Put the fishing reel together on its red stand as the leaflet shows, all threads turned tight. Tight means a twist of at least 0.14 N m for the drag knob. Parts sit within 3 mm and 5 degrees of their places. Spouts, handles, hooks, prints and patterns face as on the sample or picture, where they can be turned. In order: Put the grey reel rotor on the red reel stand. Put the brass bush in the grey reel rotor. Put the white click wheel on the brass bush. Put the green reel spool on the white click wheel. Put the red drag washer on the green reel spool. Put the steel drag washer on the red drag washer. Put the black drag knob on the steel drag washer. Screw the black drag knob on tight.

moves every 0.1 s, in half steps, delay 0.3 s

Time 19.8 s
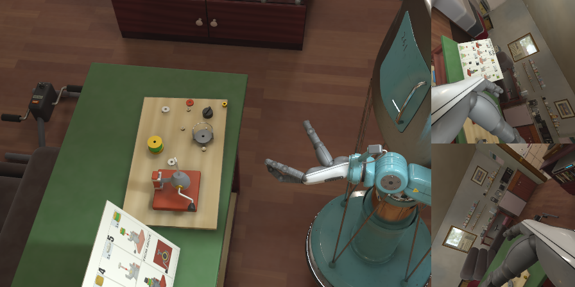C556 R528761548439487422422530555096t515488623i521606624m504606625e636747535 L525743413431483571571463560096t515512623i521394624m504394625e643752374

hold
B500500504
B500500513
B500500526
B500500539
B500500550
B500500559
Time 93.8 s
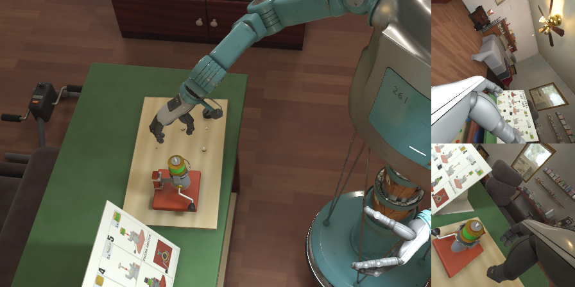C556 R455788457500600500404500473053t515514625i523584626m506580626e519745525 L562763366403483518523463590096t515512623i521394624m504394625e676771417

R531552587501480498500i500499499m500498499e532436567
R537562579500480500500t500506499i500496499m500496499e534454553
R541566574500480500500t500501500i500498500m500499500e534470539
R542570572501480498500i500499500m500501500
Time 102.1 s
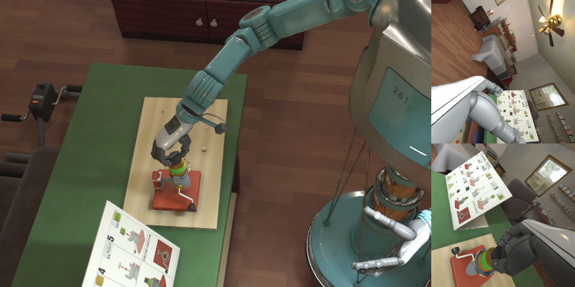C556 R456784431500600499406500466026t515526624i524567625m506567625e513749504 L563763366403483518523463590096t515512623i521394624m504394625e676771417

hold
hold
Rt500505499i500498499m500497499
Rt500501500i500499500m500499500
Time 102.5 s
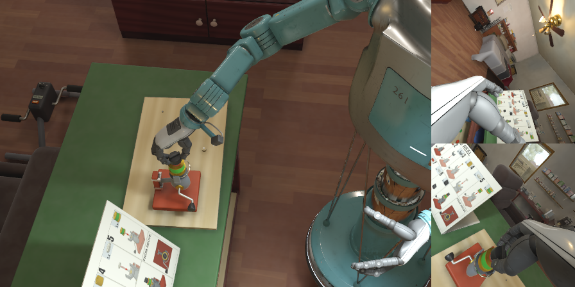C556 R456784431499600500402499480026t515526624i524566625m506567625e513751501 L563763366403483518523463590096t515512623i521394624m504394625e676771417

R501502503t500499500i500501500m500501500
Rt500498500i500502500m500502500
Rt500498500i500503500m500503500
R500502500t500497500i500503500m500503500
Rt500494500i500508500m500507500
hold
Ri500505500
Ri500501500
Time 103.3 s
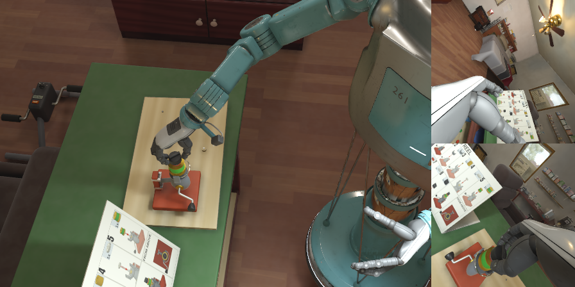C556 R456785432500600500402500480033t515522625i524570625m506570625e513751501 L562763366403483518523463590096t515512623i521394624m504394625e676771417

Rm501500500
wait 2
R500496500
R500490500
R499480502
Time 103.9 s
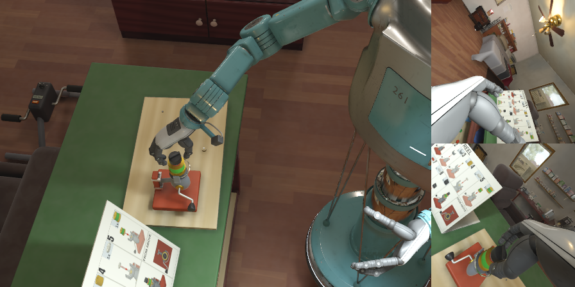C556 R456784432500600500402500480043t515518625i524576625m507576625e513751501 L562763366403483518523463590096t515512623i521394624m504394625e676771417

R497478496
R493482488
R487492482
R484500483
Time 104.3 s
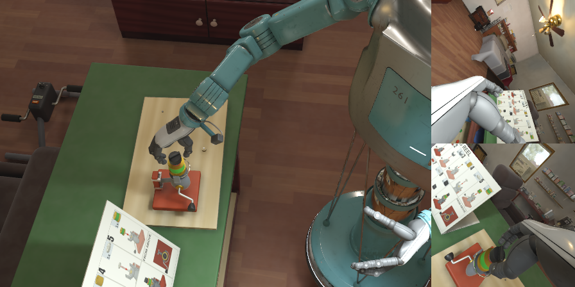C556 R456782432499600500402499481043t515518625i524576625m507576625e512750500 L562763366403483518523463590096t515512623i521394624m504394625e676771417

R481502484500496500500
R479502483500492500500
R477500484498488499500
R476500490500486500500
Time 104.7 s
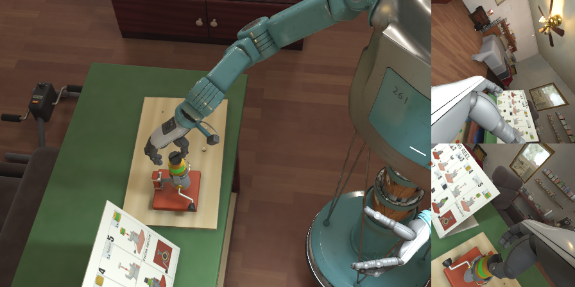C556 R453780428500600500402500480043t515518625i524576625m507576625e511749496 L562763366403483518523463590096t515512623i521394624m504394625e676771417

R476498499500486500500
R478500509500486500500
R483500516500486500500
R488500523500486500500
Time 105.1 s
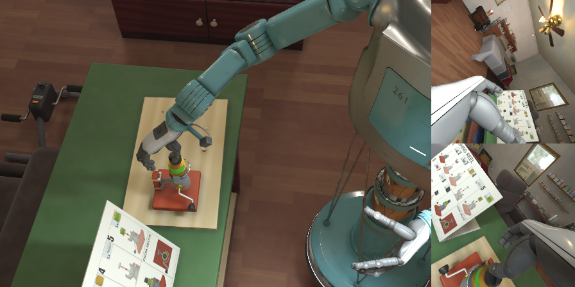C556 R448780426500600500404500472043t515518625i524576625m507576625e509747494 L562763366403483518523463590096t515512623i521394624m504394625e676771417

R498502526500486500500
R511500523499486502500t498500499
R520500519500486500500
R525500512500486500500t498499500
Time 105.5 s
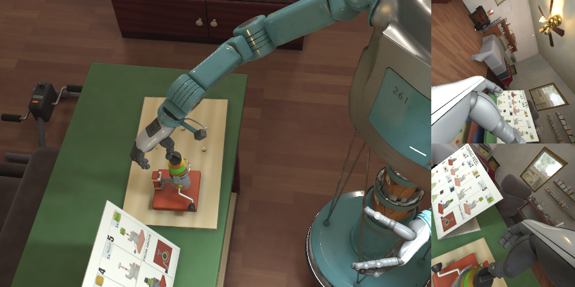C556 R445780429500600500408500462043t516518625i524576625m507576625e509745498 L562763366403483518523463590096t515512623i521394624m504394625e676771417

R528500503500486500500
R529502492500486500500t500498501
R526502484500486500500
R520502477501486498500t501497500
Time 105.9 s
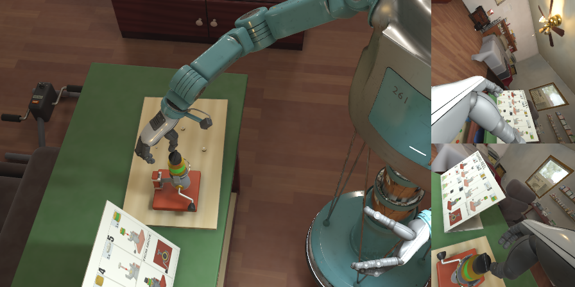C556 R449780433500600500412500452041t514519624i524576625m507576625e510746505 L562763366403483518523463590096t515512623i521394624m504394625e676771417

R512500470499486497500
R503498468498486499500
R494500472500486500500t502499500
R485500477500486500500t502501500
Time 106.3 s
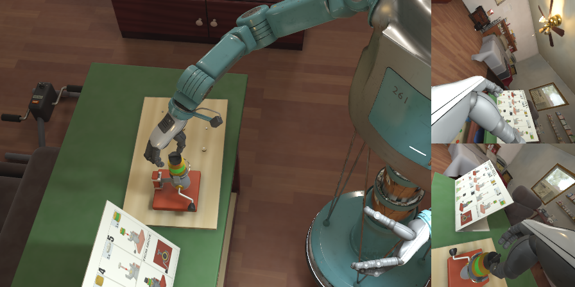C556 R454781429500600501417500444043t513518624i524576625m507575625e510746504 L562763366403483518523463590096t515512623i521394624m504394625e676771417

R479500483500486500500t503502500
R475500492499486502500
R476500504500486500500t501503500
R479500512500486500500t500504500
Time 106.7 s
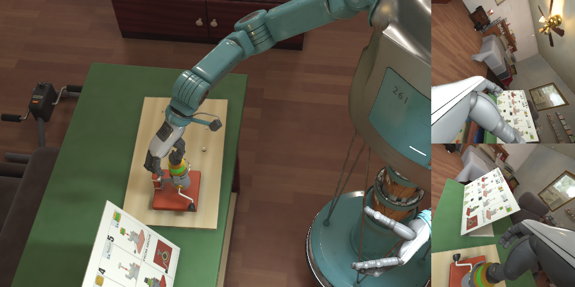C556 R452781423500600500424500435046t514515624i524576625m507576625e509745499 L562763366403483518523463590096t515512623i521394624m504394625e676771417

R484500519500486500500t499504500
R492500525500486500500t497502500
R503500526500486500500
R513500524500486500500t497499500
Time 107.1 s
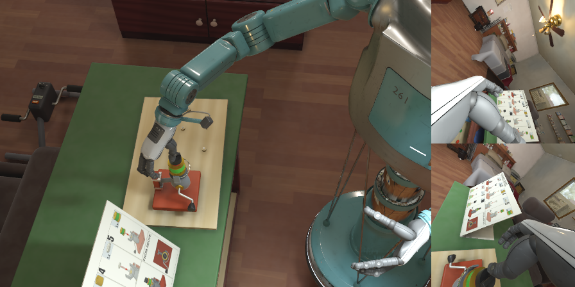C556 R448781424500600500431500428043t518518624i524576625m507576625e507743499 L563763366403483518523463590096t515512623i521394624m504394625e676771417

R520500519500486500500
R529502510500486500500t499497500
R530502502500486500500
R530500493500486500500t500496500
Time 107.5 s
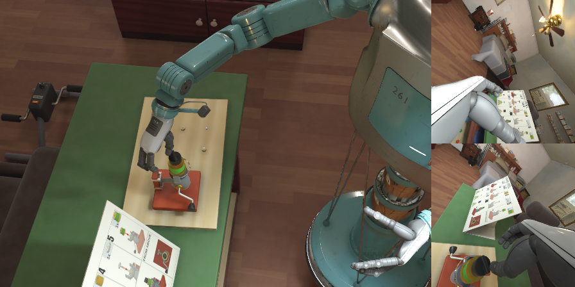C556 R449780429500600500439500421040t515521624i524576625m507575625e508742504 L562763366403483518523463590096t515512623i521394624m504394625e676771417

R524500483500486500500
R520500477500486500500t501497501
R512500472500486500500t502498501
R502500470501486498500
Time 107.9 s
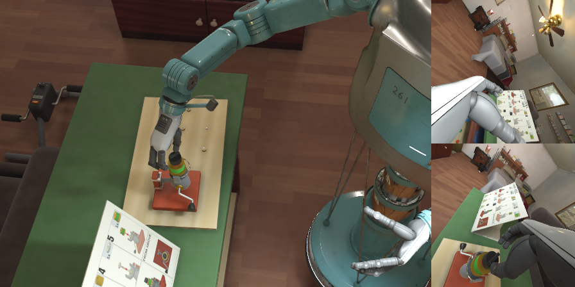C556 R455781429499600500447500415042t513518624i524576625m507575625e509743506 L562763366403483518523463590096t515512623i521394624m504394625e676771417

R498500477499490497500t503501500
Rt503503500
R502500501
Rt501504499
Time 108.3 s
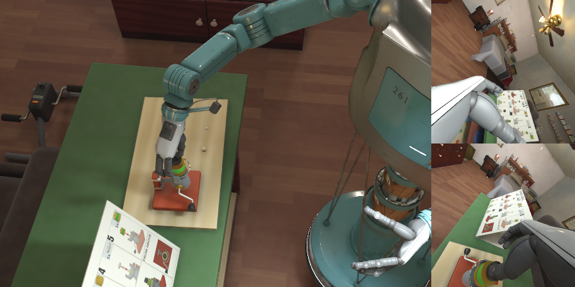C556 R456781423500600500456501410047t514514625i524576625m507576625e508743501 L562763366403483518523463590096t515512623i521394624m504394625e676771417

hold
Rt499501499
Rt499501500
R498500499500498500500
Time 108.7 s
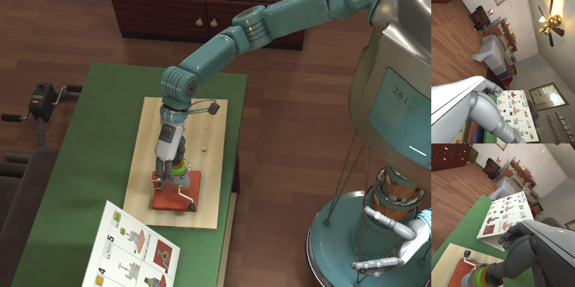C556 R457781423500600500457500410043t516517624i524576625m507575625e508743502 L562763366403483518523463590096t515512623i521394624m504394625e676771417

R491500491500494500500t499501500
R481500484500488500500t498501500
R474500489502486501500
R476500499499486502500t498502500
R479500510499486502500
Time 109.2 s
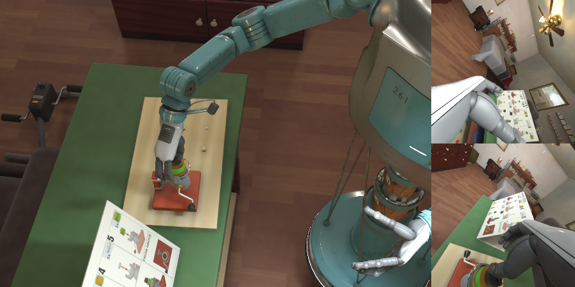C556 R455781422501600500460500408044t516517624i524576625m507575625e507742499 L563763366403483518523463590096t515512623i521394624m504394625e676771417

R482500518500486500500
R491500522500486500500
R501500525500486500500t499499500
R509500527500486500500t499498500
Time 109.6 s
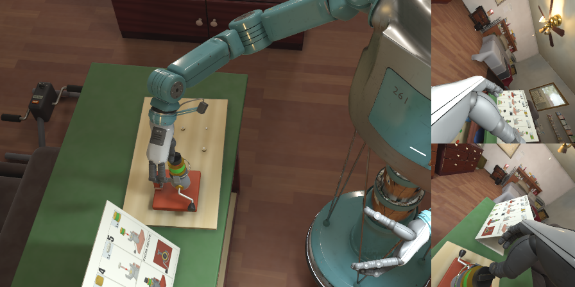C556 R451781422500600500470500405041t515519624i524576625m507575625e505740496 L562763366403483518523463590096t515512623i521394624m504394625e676771417

R517500524500486500500
R524502514500486500500t501497500
R530502508500486500500
R530502497501486498500
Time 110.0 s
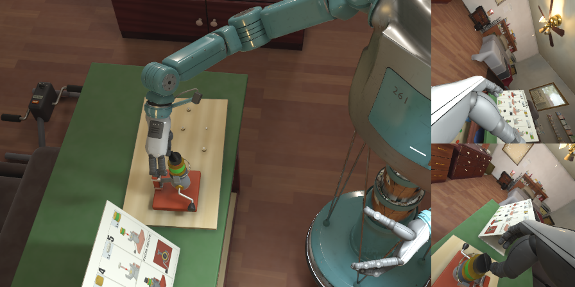C556 R451781427500600500480500402041t514520624i524576625m507575625e506740500 L562763366403483518523463590096t515512623i521394624m504394625e676771417

R529500490501486498500t502498500
R522500482500486500500
R516500477500486500500
R509500473500486500500t502500500
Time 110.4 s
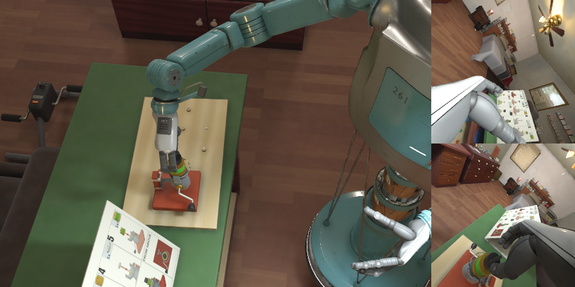C556 R457781428500600500490500400043t513518624i524576625m507575625e507741502 L562763366403483518523463590096t515512623i521394624m504394625e676771417

R500500473500486500500t502501501
R489500477500486500500
R482500482500486500500t501503500
R478500491500486500500t500504500
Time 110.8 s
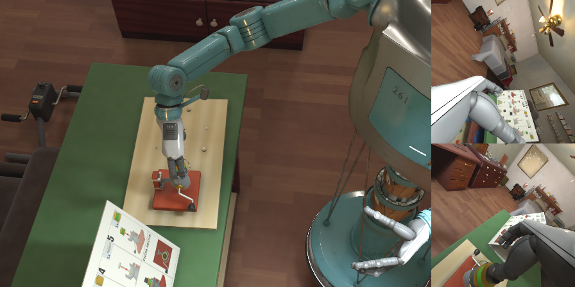C556 R460781424500600500500500400046t515515624i524576625m507575625e506741497 L562763366403483518523463590096t515512623i521394624m504394625e676771417

R476500499500488500500t499504499
R478500509500488500500t498502500
R484500519500486500500t497501500
R492500525500486500500t497499500
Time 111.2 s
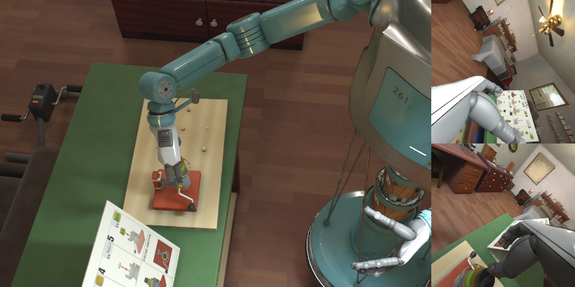C556 R456781420500600500511500401043t518518625i524576625m507575625e504738489 L563763366403483518523463590096t515512623i521394624m504394625e676771417

R499500529500486500500
R506500528502486501500t498497500
R513500524502486501500t499497500
R509490513t500496500
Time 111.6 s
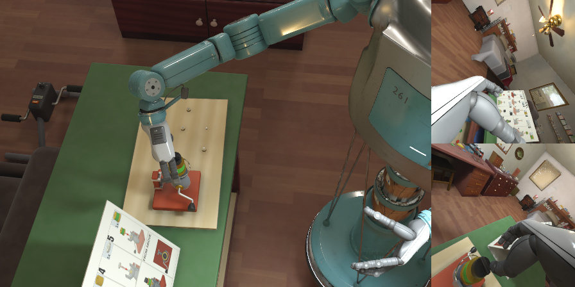C556 R454781424500600500521500402040t515521624i524576625m507575625e502736488 L562763366403483518523463590096t515512623i521394624m504394625e676771417

R501482507t501496500
R501484512
R505494522t501500500
R505512521
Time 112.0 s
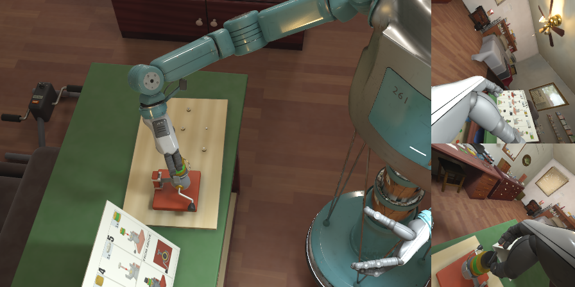C556 R455780428500600500528500404043t514518624i524576625m507575625e502735491 L562763366403483518523463590096t515512623i521394624m504394625e676771417

R505528509
R502532501
R500528500
R500516500
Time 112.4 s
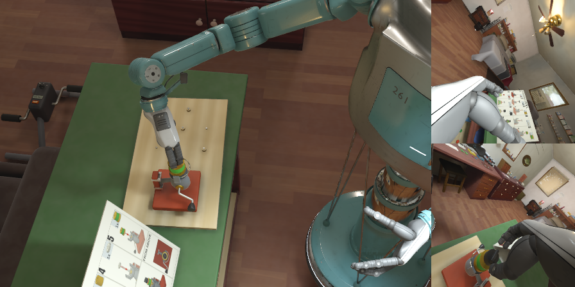C556 R456780432500600500528500404044t515517624i524576625m507575625e503737494 L562763366403483518523463590096t515512623i521394624m504394625e676771417

hold
hold
Rt501503500i500498500m500497500
Rt501505500i500495500m500495500
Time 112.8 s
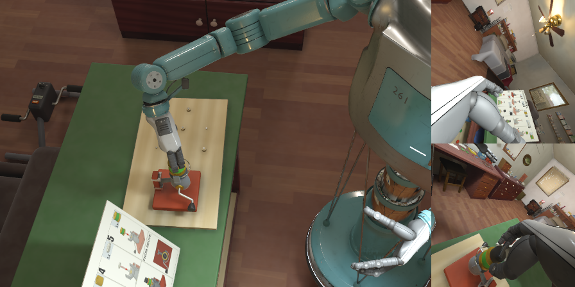C556 R456785432500600500528500404043t515517624i524576625m507575625e504738494 L562763366403483518523463590096t515512623i521394624m504394625e676771417

hold
Rt500504500i500495500m500495500
Rt500504500i500496500m500495500
R500500500500502500500i500496500m500495500
R500500500500506500500t500504500i500496500m500498500e499498511
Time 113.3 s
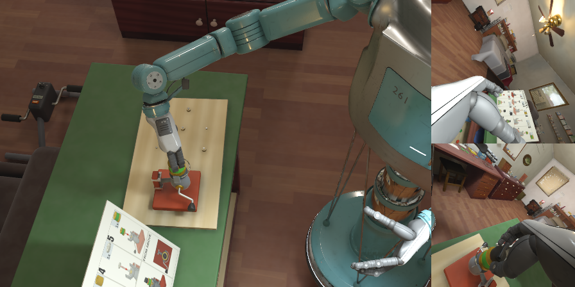C556 R456785432500600500528500404035t515521624i524571625m507571625e504738494 L562763366403483518523463590096t515512623i521394624m504394625e676771417

R500500500500510500500t500499500i500495500m500501500
R499500502500516500500t500501500i500501500m500499500
R499500502500522500500t501512498i499496499m499493498
R499500502498528499500t502523494i498490497m499488496
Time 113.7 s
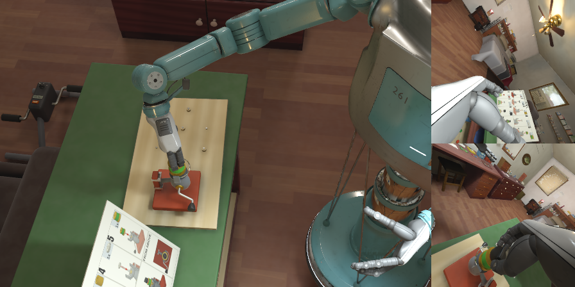C556 R456785432500600500525500403029t515524624i524567625m507568626e504738495 L562763366403483518523463590096t515512623i521394624m504394625e676771417

R500500500498532499500
R498500499499532502500t502522493i499488496m500487495
R498498499499532502500
R500498500500534500500t501522493i499488497
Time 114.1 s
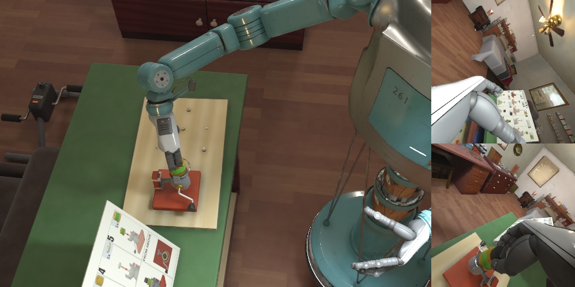C556 R456785432501600500508500400025t515527624i523567625m506567626e506740501 L562763366403483518523463590096t515512623i521394624m504394625e676771417

R500498500500534500500t501523493m499487495
R500498500498532499500t502524492i498488497
R500498500498532499500m499486495
R498498499500534500500t502525492i497487496
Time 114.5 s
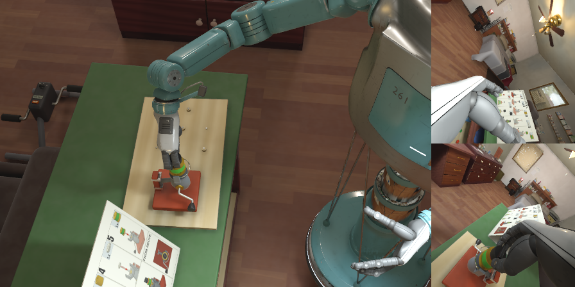C556 R456785432500600501483501401024t515527624i525566625m507566625e508742506 L562763366403483518523463590096t515512623i521394624m504394625e676771417

R498498499499534502500t502525491m499486494
R500498500499532502500t502526491
R500498500500532500500t503528490i498486495m499486494
R498498499500534500500t502526491i498486496
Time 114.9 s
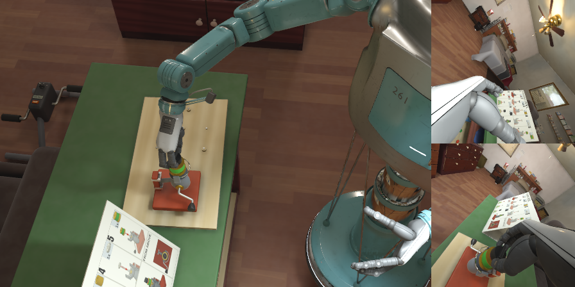C556 R456785432500600500460500408024t515527624i524566625m506566626e510743509 L562763366403483518523463590096t515512623i521394624m504394625e676771417

R500498500500532500500t501521494i499489497m500489496
R499498502500524500500t501523492m500489495
R497498501500516500500t501521493
R500498500499512502500
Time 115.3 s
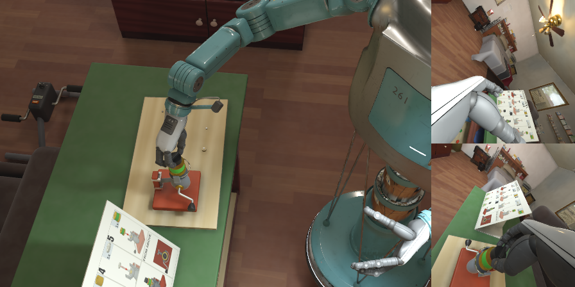C556 R456785432500600500439500421024t515527624i524566625m506565626e511744510 L562763366403483518523463590096t515512623i521394624m504394625e676771417

R500498500499510502500t502524492i498488496m500488495
R500498500500510500500t502527490i498486495m500486494
R500498500500512500500t501521494i498489497m500489496
R500498500500512500500
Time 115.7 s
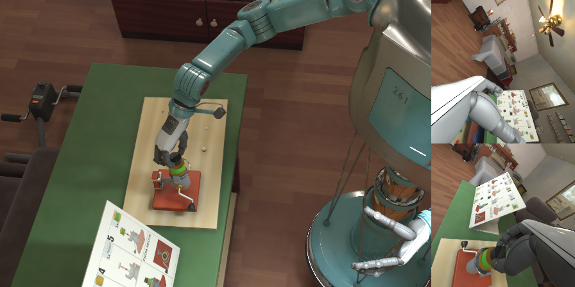C556 R456785432500600500430500428024t515526624i524566625m506566626e512745510 L562763366403483518523463590096t515512623i521394624m504394625e676771417

R500498500500510500500
R499498502500510500500
R499498502500510500500
R500498500500512500500
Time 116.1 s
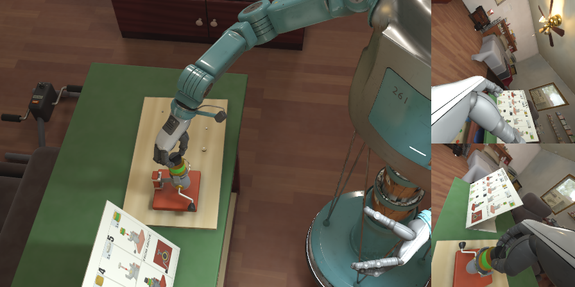C556 R456785432500600500424500434024t515526624i524565625m507566626e512746509 L562763366403483518523463590096t515512623i521394624m504394625e676771417

R500498500500512500500t502523492i498489496m499488495
R500498500500510500500t502522493m499489495
R499498502500510500500
R499498502499512502500i498489497
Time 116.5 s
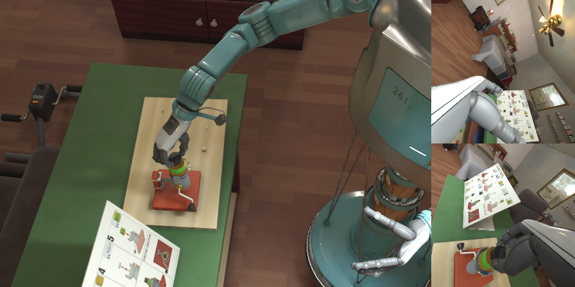C556 R456785432500600500419500441025t515526624i524565625m507566626e512747508 L562763366403483518523463590096t515512623i521394624m504394625e676771417

R500498500499512502500
R500498500500510500500t501525492i498488496m500488495
R500498500500512500500t501523493m500489496
R500498500500520500500t501521494i498489497
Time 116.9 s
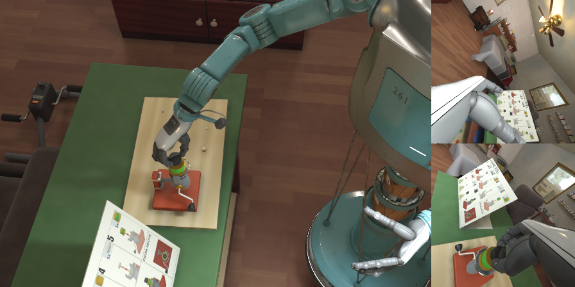C556 R456785432500600500415500448024t515526624i524566625m506565625e513748507 L562763366403483518523463590096t515512623i521394624m504394625e676771417

R500498500500526500500
R499498502500524500500
R499498502500516500500e499500493
R500498500500512500500
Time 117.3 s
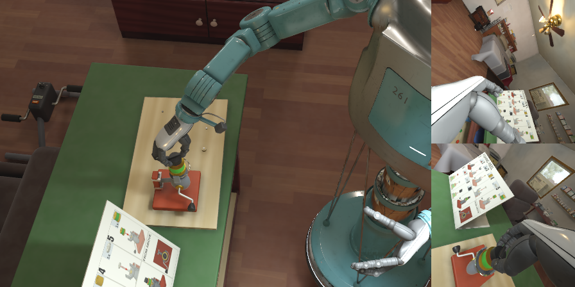C556 R456785432500600500409500458024t515526624i524566625m506565626e513750505 L562763366403483518523463590096t515512623i521394624m504394625e676771417

R499498502502512501500
R499498502501512503500
R499498502499510502500t502523492
R499498502500510500500t502527491i498487496m499487495
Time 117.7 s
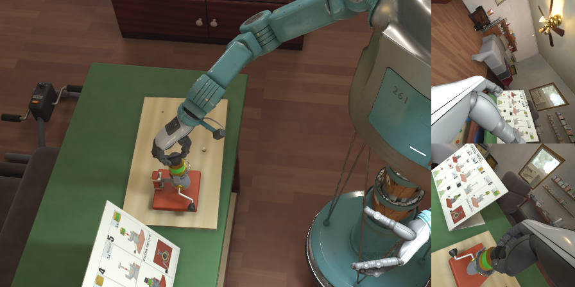C556 R456785432500600500405500470025t515526624i524565625m506566626e513750503 L562763366403483518523463590096t515512623i521394624m504394625e676771417

R499498502500512500500t503529489i498486495m499486493
R500500500500500500500t503530489i498485495m499485493
hold
hold
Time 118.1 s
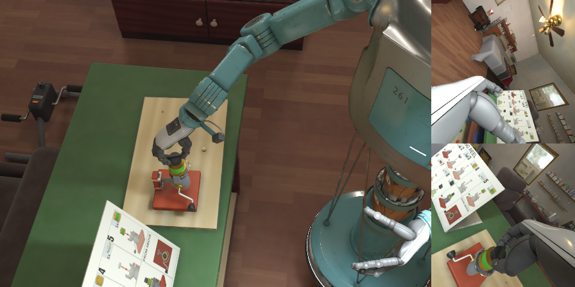C556 R456785432500600500403500477024t514526624i524565625m506566626e514751501 L562763366403483518523463590096t515512623i521394624m504394625e676771417

hold
hold
R500500500500502500500m500486494
R500500500500508500500t502522493i498489497m500489496
R500498500500514500500t502521493m500490496
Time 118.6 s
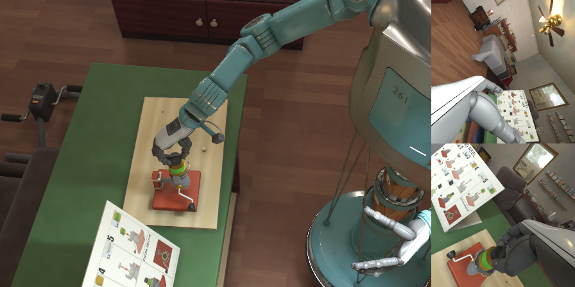C556 R456785432500600500403500476024t514527624i524565625m506565625e513751502 L562763366403483518523463590096t515512623i521394624m504394625e676771417

R500500500500520500500
R499500502500522500500t503525492i498488496m500488495
R499500502500518500500t504528490i498487495m500486494
R499500502502512501500t505531489i498485495m499485493
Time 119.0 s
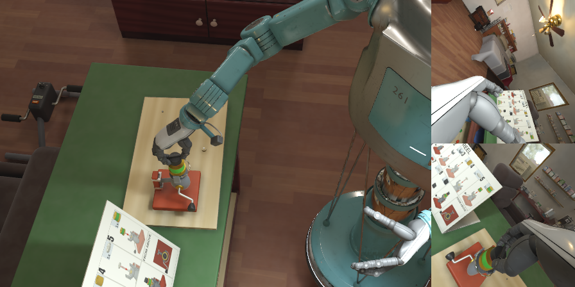C556 R456785432500600500401500485024t514526624i524565625m506566626e514752499 L562763366403483518523463590096t515512623i521394624m504394625e676771417

R502500501500508500500
R500498500500508500500
R499498502500508500500
R500500500500498500500
